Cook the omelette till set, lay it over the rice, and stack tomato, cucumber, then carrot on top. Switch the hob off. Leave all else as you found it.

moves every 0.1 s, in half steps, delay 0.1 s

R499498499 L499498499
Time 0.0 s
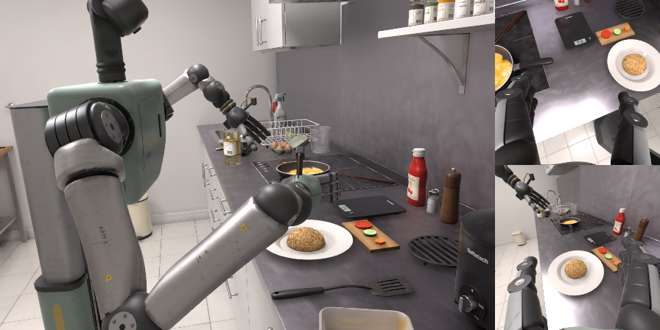C515 R528571473525516596597498475126t500425645i523574647m500574647r477574647e450595384 L505569597562577489475506403126t500576645i523426647m500426647r477426647e401540635

R499494499 L499494499
R496484498e500486500 L496484498e500484500
R496470498e499470501 L496468498e500468500
R497456497e500458500 L497454497e503458500
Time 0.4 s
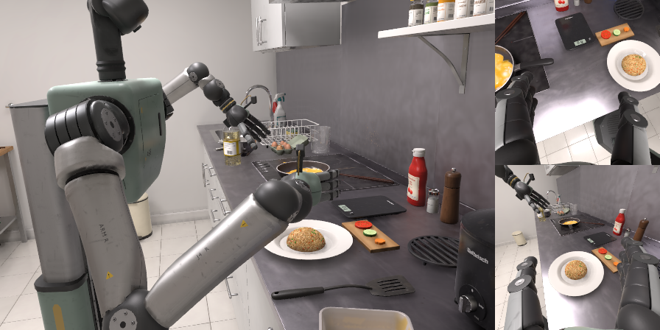C515 R528569473525516595597498475126t500425645i523574647m500574647r477574647e450594384 L505566597562577489475506403126t500576645i523426647m500426647r477426647e401539635

R497448497e506454500 L497446497e507454502
R499448499e506454500 L499448499e506454503
R499450499e504456499 L499452499e504454502
R497458500e500458500 L499458499e501458501
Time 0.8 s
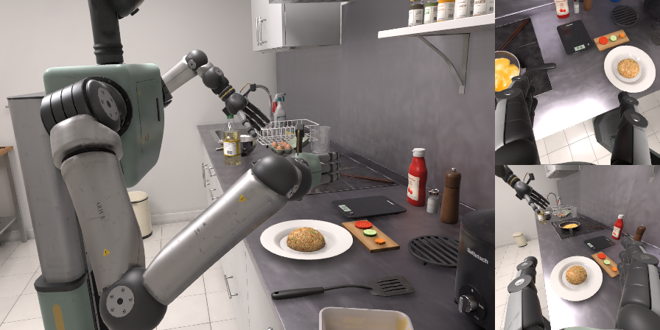C515 R528559473525516595597498475126t500425645i523574647m500574647r477574647e450584384 L505556597562577489475506403126t500576645i523426647m500426647r477426647e402530635

R496458498e500458500 L497458500e500458500
R496456498e500458500 L496456498e500458500
R497456497e503458500 L496456498e501458501
R499460499e501460501 L497458497e501458501
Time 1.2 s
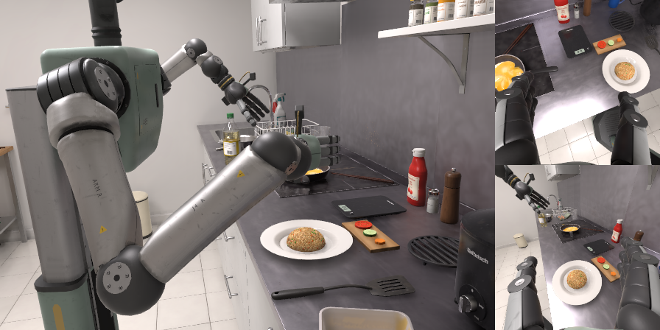C515 R528549473525516595597498475126t500425645i523574647m500574647r477574647e450575384 L505546597562577489475506403126t500576645i523426647m500426647r477426647e402520635

R499460499e500460500 L499460499e501458501
R499464499e499460501 L499464499e500460500
R497472497e494464503 L499472499e496464498
R496488498e496480501 L496486498
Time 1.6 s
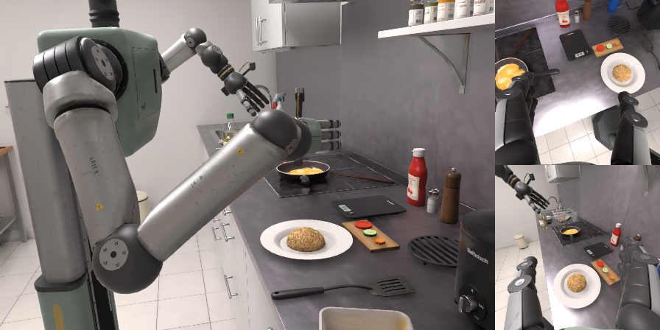C515 R528541473525516595597498475126t500425645i523574647m500574647r477574647e450564384 L506538597562577489475506403126t500576645i523426647m500426647r477426647e402510635

hold
hold
R499496499
hold
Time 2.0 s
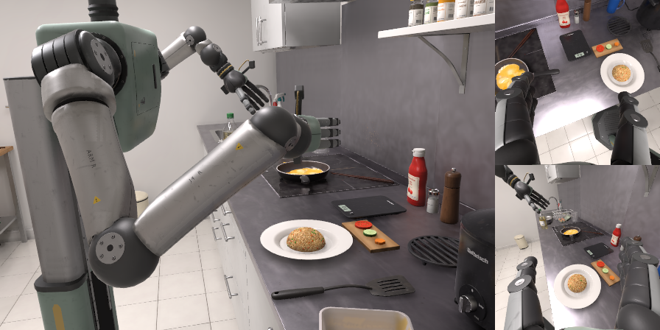C515 R528541473525516596597498475126t500425645i523574647m500574647r477574647e449564384 L505538597562577489475506403126t500576645i523426647m500426647r477426647e401509635

hold
B498505494
B493515483
B488528469
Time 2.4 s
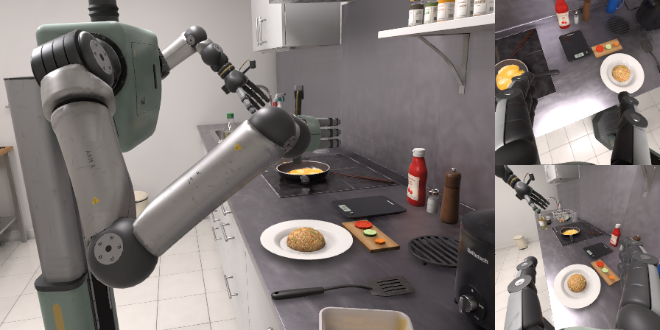C515 R528541473526516595597498474126t500425645i523574647m500574647r477574647e449564384 L506538596562577488474506404126t500576645i523426647m500426647r477426647e402509635

B484539457
L494500514 B481547448
B479554441
B478559435
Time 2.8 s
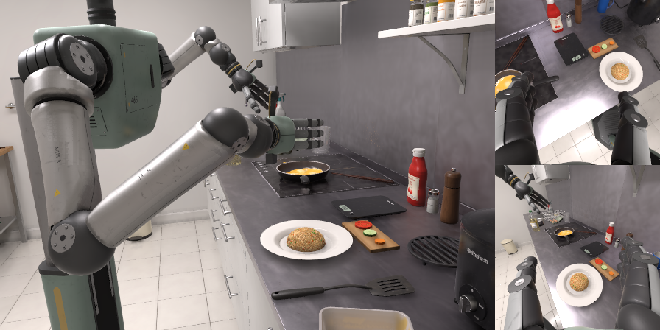C515 R517540475539516591592498461126t500425645i523574647m500574647r477574647e430564395 L513537600560577480461506408126t500576645i523426647m500426647r477426647e413510650

B478560433
B478558435
B479554439
B481548445
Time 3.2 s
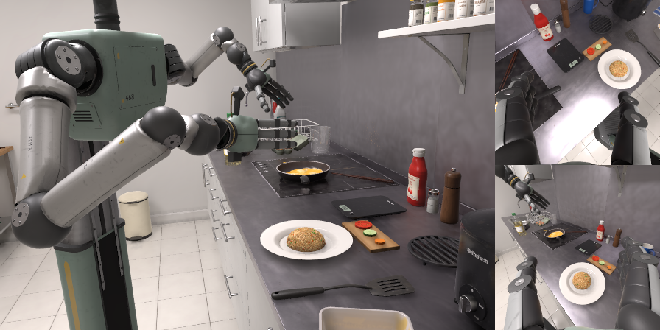C515 R504540480556516581583498444126t500425645i523574647m500574647r477574647e402564419 L524538603555577468444506418126t500576645i523426647m500426647r477426647e437509672

B484541454
B488531465
B492518479
hold
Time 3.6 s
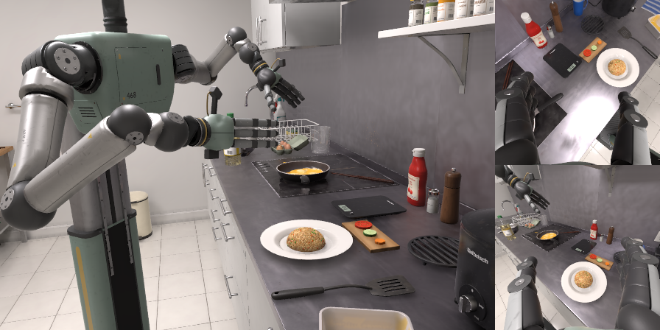C515 R496540485566517573575498433126t500425645i523574647m500574647r477574647e384564440 L532538605550577461433505426126t500576645i523426647m500426647r477426647e458509685

hold
hold
hold
hold
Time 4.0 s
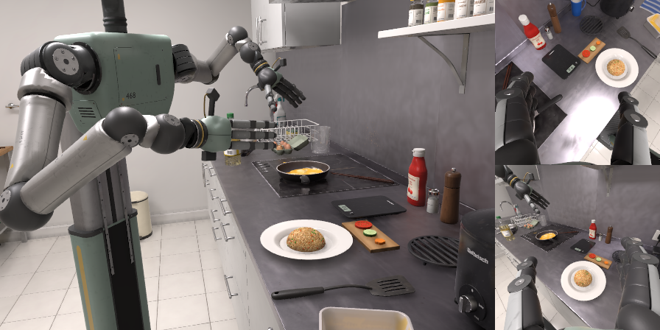C515 R495541482566516573574498433126t500425645i523574647m500574647r477574647e384564440 L532537602550577461433506426126t500576645i523426647m500426647r477426647e458509685

hold
hold
hold
hold
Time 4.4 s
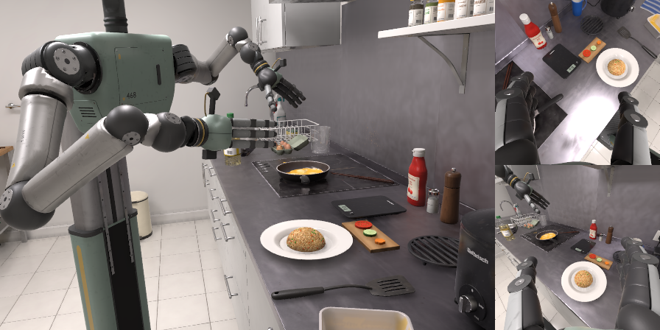C515 R495540484566516573575498433126t500425645i523574647m500574647r477574647e384564440 L532538604550577461433506426126t500576645i523426647m500426647r477426647e457509685

hold
Lt500498501i500501500m500501500r500501500
Lt500479508i500511505m500511505r500511505
Lt500445511i500525509m500525509r500525509
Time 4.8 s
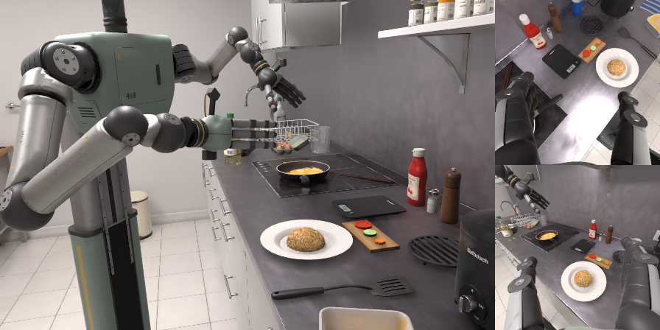C515 R495541483566516573575498433126t500425645i523574647m500574647r477574647e384564440 L532538603550577461433506426126t500574645i523427647m500427647r477427647e457509685

Lt500416500i500547509m500547509r500547509
Lt500406480i500554505m500554505r500554505
hold
Lt500461480
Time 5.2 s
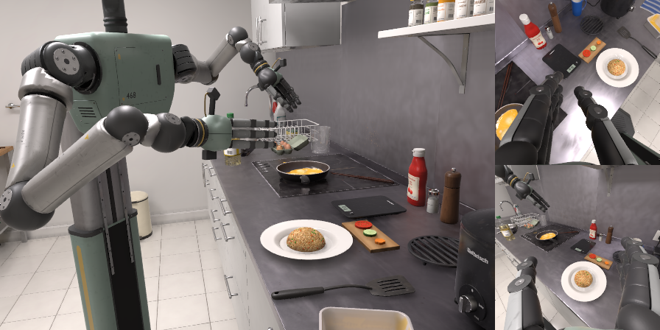C515 R495540484566516573575498433126t500425645i523574647m500574647r477574647e384564440 L532538603550577461433506426000t500491648i523475657m500475657r477475657e457509685

Lt500484491
Lt500491494i500508495m500521495r500508495
Lt500500497i500507483m500523482r500507483
Lt500511499i500501464m500519463r500501464
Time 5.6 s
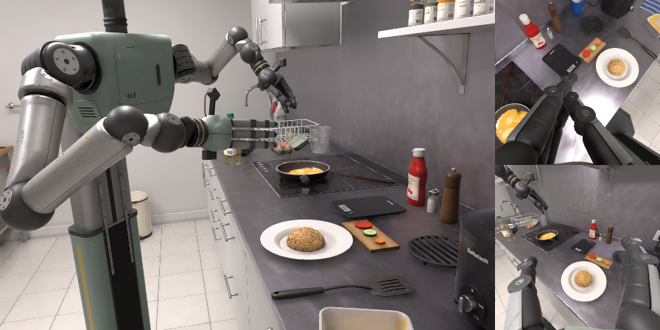C515 R495540484566516573575498433126t500425645i523574647m500574647r477574647e384564440 L532538603550577461433506426000t500483645i523497650m500474656r477497650e457509685

Lt500519501i500494459m500514455r500494459
Lt500516501i500493472m500516464r500493472
Lt500509500i500493490m500509476r500493490
Lt500507500i500495497r500495497
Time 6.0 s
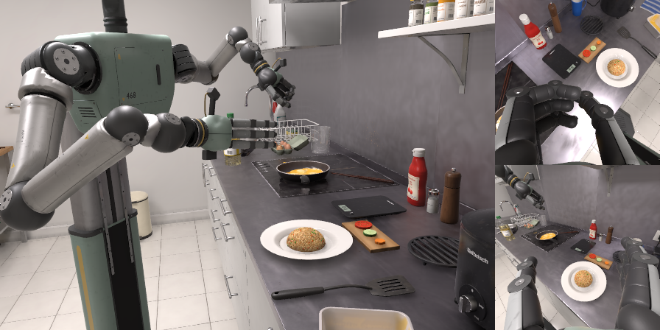C515 R495540484566516573575498433126t500425645i523574647m500574647r477574647e384564440 L532538603550577461433506426000t500497644i523493611m500488615r477493611e457509685

Lt500505501i500496498m500499496r500496498
Lt500503501
hold
L499496501499498501500m500501499
L500496503497496503500t500500501
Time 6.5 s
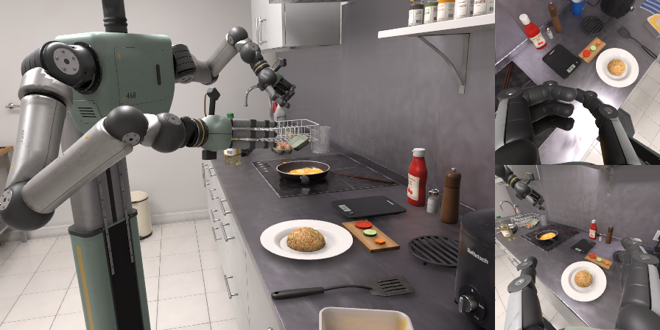C515 R495540484566516573575498433126t500425645i523574647m500574647r477574647e384564440 L532538603550577461433506426000t500501644i523489609m500487609r477489609e457509685

L500496503497492503500
L501494504496490504500t500499501m500501499e501486501
L504492504496488507500
L504492504494486508500e508480500
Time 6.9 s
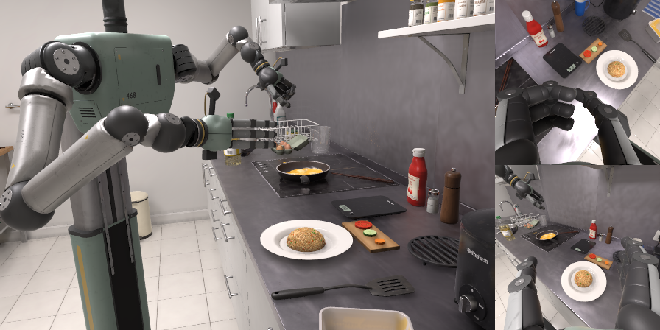C515 R495541484566516573575498433126t500425645i523574647m500574647r477574647e384564440 L533537604550578462437502422000t500501645i523489609m500488609r477489609e457508685

L507490504491484508500e506480500
L508490506490482510500e506480500
L508490506491480511500e510480499
L510490505490478512500e516474499
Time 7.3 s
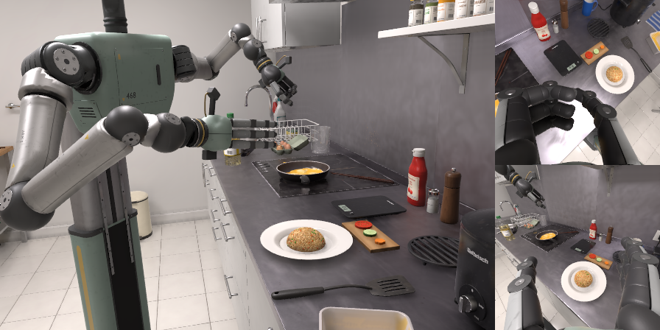C515 R495540484566516573575498433126t500425645i523574647m500574647r477574647e384564440 L535535606549579463447493415000t500500645i523489609m500489608r477489609e458504685

L511488503488476514500e513476496
L511486500485474514500e514478498
L513484499485472514500e517478495
L514486498485472517500e521472493
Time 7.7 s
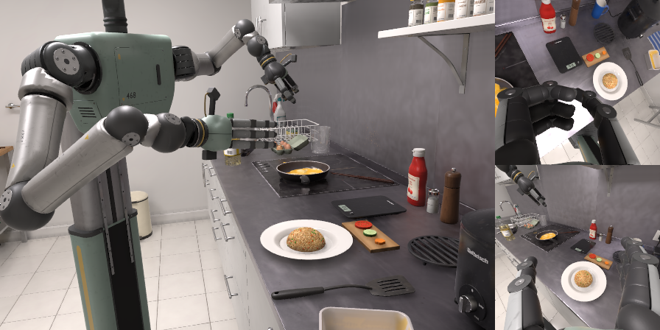C515 R495540484566516573575498433126t500425645i523574647m500574647r477574647e384564440 L538533607548580465464481409000t500500645i523489609m500489608r477489609e461499685

L516486496484470518500e524472491
L517486492481468518500e521476493
L517488489480468519500e524480491
L517488486478466521500e527480488
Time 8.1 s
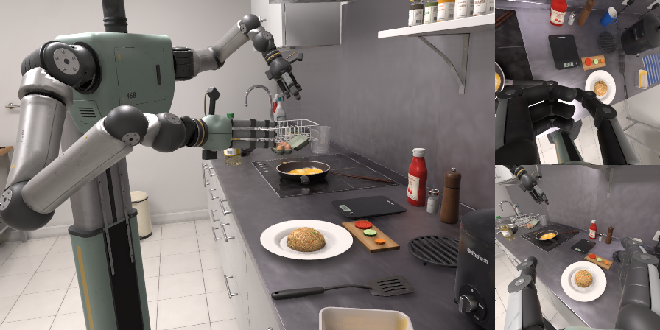C515 R495541484566516573575498433126t500425645i523574647m500574647r477574647e384564440 L542530606545582465493464407000t500500645i523489609m500489608r477489609e466492683

L516488482477464522500e530482485
L517490481478462523500e533488488
L518492478477462525500e533488485
L518494475474460528500e531492487
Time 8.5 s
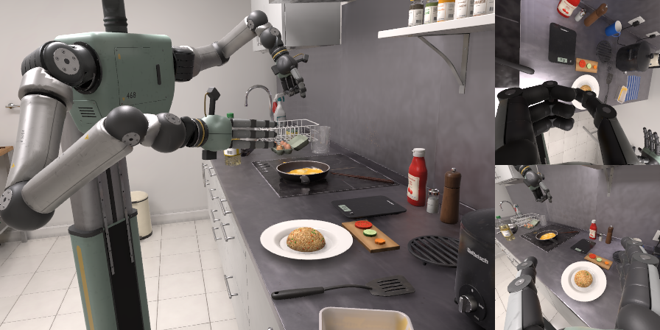C515 R495541484566516573575498433126t500425645i523574647m500574647r477574647e384564440 L547528602540583463524451416000t500500645i523489609m500489608r477489609e473489680

L518494475472458529500e533494482
L516496474474458530500e533498485
L516500474472458532500e533504482
L518502472472456535500e533506482
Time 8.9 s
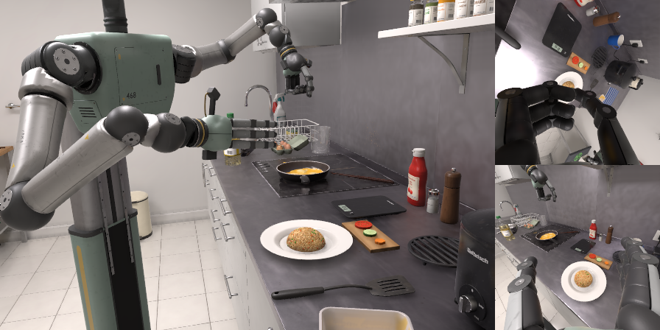C515 R495540484566516573575498433126t500425645i523574647m500574647r477574647e384564440 L551528596534584457559446440000t500500645i523489609m500489608r477489609e479488677

L516506474471454536500e532512481
L516508474471452539500e529522487
L516508476469452540500e527524485
L515512481471452544500e524526488
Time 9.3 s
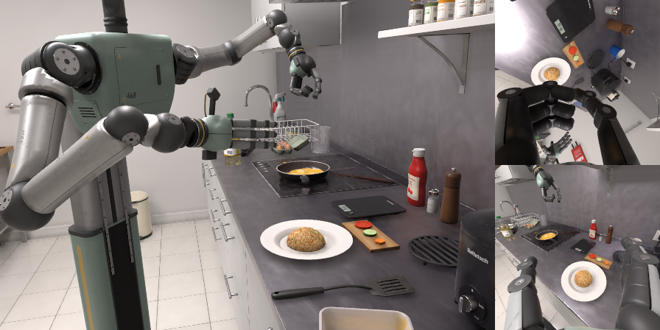C515 R495541484566516573575498433126t500425645i523574647m500574647r477574647e384564440 L555529591528582451585454473000t500500645i523489609m500489608r477489609e484491675

L515514483471450544500e523526486
L513516488472450546500e519528488
L514518492472450549500e509516495
L516520499470450550500e496492501
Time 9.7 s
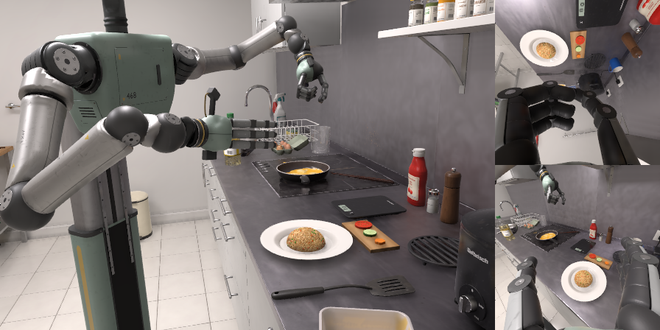C515 R495541484566516573575498433126t500425645i523574647m500574647r477574647e384564440 L560533587520578441598489519000t500500645i523489609m500489608r477489609e488496672

Re501498501 L515522505472448552500e512548492
L514524512475448552500e513576488
L516534523470438564500e509580492
L520540539467428573500e492570500
